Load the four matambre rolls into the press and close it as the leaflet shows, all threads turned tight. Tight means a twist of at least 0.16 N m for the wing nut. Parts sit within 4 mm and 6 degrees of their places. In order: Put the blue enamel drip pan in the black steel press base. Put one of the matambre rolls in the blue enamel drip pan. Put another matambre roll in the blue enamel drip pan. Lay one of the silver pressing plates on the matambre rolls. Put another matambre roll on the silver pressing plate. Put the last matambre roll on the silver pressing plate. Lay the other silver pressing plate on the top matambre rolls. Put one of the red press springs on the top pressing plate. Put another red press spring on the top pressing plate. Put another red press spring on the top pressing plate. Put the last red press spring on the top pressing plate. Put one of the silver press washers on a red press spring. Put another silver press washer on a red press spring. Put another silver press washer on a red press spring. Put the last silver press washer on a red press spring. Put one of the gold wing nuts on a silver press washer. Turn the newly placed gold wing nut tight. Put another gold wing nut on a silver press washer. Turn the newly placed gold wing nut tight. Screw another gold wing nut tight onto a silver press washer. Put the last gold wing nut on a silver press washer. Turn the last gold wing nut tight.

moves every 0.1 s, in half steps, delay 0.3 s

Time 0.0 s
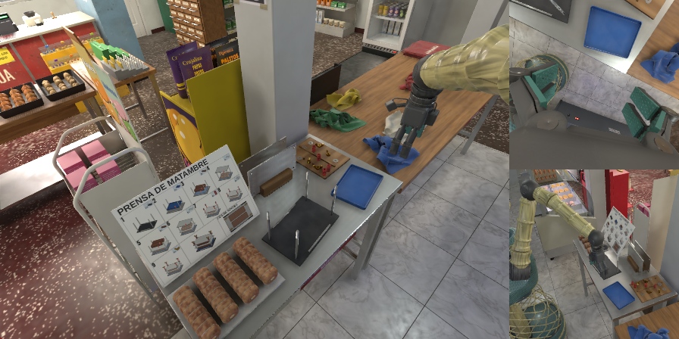C544 R608635420500600501561499579112e585531312

hold
R500496500
R500490500e500490500
R498482499e500480500
R500472497e500470500
R501464498e500464500
R500456500e501460498
R500448500e501458496
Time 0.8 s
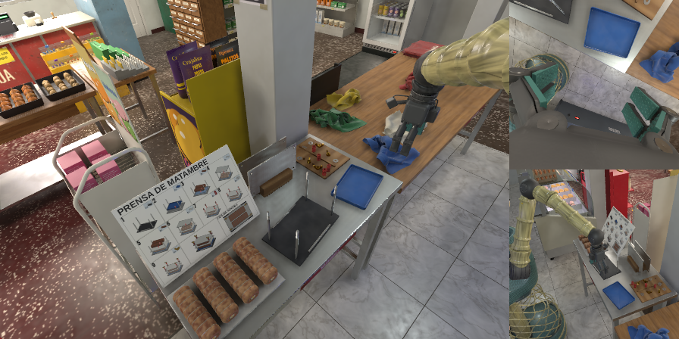C544 R608631420500600501561499579112e585527311

R498450499e501458496
R498458499e501460498
R500464500e499462502
R500462500e499460502
R501460498e500458500
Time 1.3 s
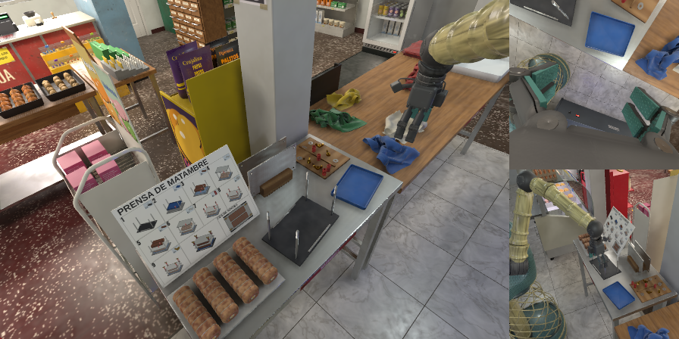C544 R608619420500600501561499579112e586516311

R500456497e501458498
R498458499e500460500
R500460500e500460500
R500462500e500460500
R500458500e500460500
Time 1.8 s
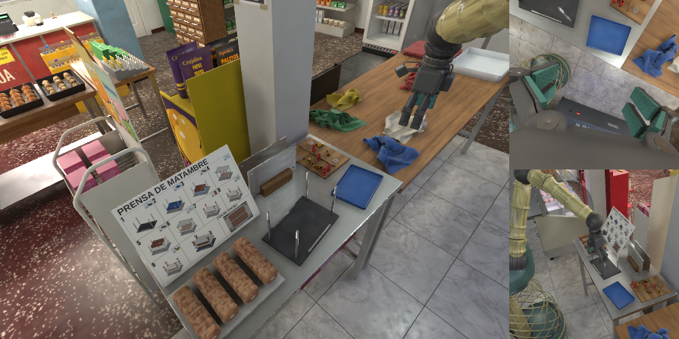C544 R608607420500600501561499579112e586505311

R501458498e500460500
R500458497e500460500
R498462499e500460500
R500460500e500460500
R500460500e500460500
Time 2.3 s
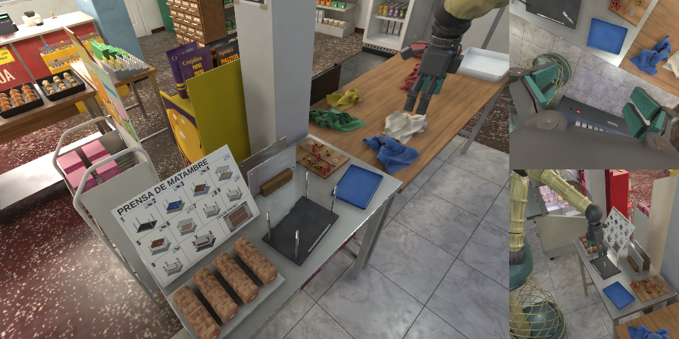C544 R608596420500600501561499579112e586494311

R498460499e500460500
R498462499e499460502
R500458500e500458500
R500458500e500458500
R501458498e500458500
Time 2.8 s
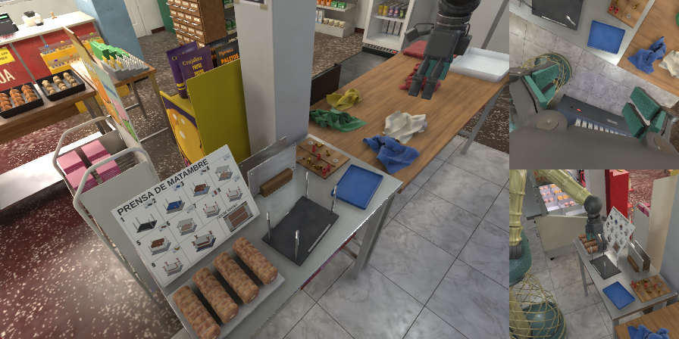C544 R608585420500600501561499579112e586483311

R501460498e500460500
R498464499e499462502
R498472499e496462505
R500482500e498474503
R500492500e499490502
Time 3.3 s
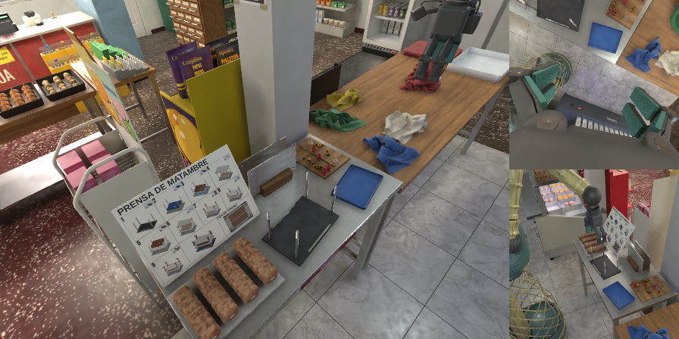C544 R608574420500600501561499579112e586471311

Re501500498
hold
hold
hold
hold
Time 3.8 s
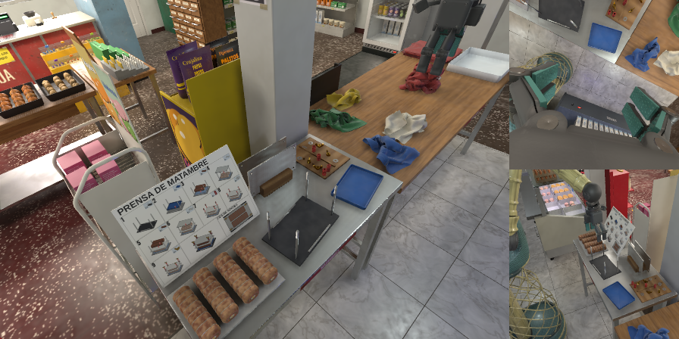C544 R608572420500600501561499579112e585468312

B505500493
B517500477
R499500502 B530499460
R497504508 B537498450
B535498452
B527499465
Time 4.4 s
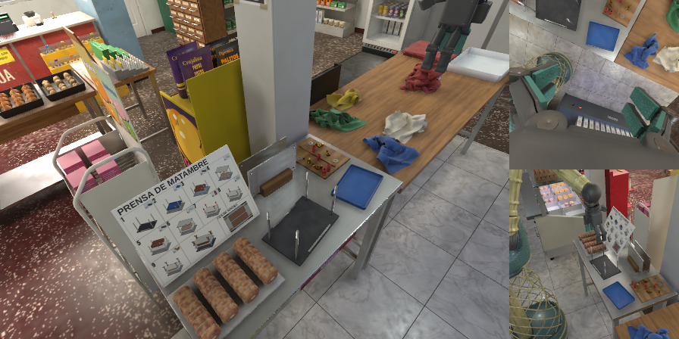C544 R615571424500600501567499575112e585468318

B514500482
R499492488
R496494489
hold
hold
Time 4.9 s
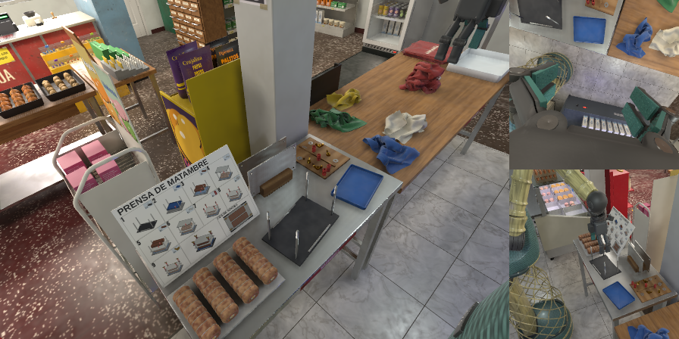C544 R627572433500600500574500567112e586468330

hold
hold
hold
hold
hold
